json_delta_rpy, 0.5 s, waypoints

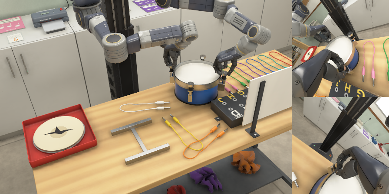R 350 57 135, 0 0 -100, -100 4 0, 22, tips 15 28 125, 24 65 126, 6 65 126, -10 40 66, -22 39 59. L 538 214 134, -1 -1 -100, 84 55 -1, 20, tips 15 -29 124, 24 -64 125, 6 -64 125, -10 -43 56, -22 -42 51. Base. Camera 1361 -614 866, -71 37 -60, 50 86 -6

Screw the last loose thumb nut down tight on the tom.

{"right": {"position": {"x": 0.5, "y": -1.0, "z": -1.9}, "rotation": {"roll": 0.1, "pitch": -0.3, "yaw": -43.5}, "grip": 0.04, "thumb": {"thumb_x": 1.7, "thumb_y": 16.2, "thumb_z": -5.4}, "index": {"index_x": -1.7, "index_y": -5.3, "index_z": -2.7}, "middle": {"middle_x": 0.2, "middle_y": -8.3, "middle_z": -4.7}, "ring": {"ring_x": 0.0, "ring_y": 0.0, "ring_z": -3.0}, "little": {"little_x": 1.2, "little_y": 1.3, "little_z": -3.5}}, "left": {"position": {"x": -1.0, "y": 0.2, "z": -0.3}, "rotation": {"roll": 0.5, "pitch": -0.3, "yaw": 50.8}, "grip": 0.31, "thumb": {"thumb_x": 0.5, "thumb_y": 5.3, "thumb_z": 0.3}, "index": {"index_x": 0.0, "index_y": -5.2, "index_z": 0.1}, "middle": {"middle_x": 0.0, "middle_y": -4.8, "middle_z": 0.0}, "ring": {"ring_x": -0.1, "ring_y": 0.4, "ring_z": -0.1}, "little": {"little_x": 0.6, "little_y": 0.8, "little_z": 0.5}}, "base": {"forward": -0.3, "left": -0.2, "turn_left": 0.0}}
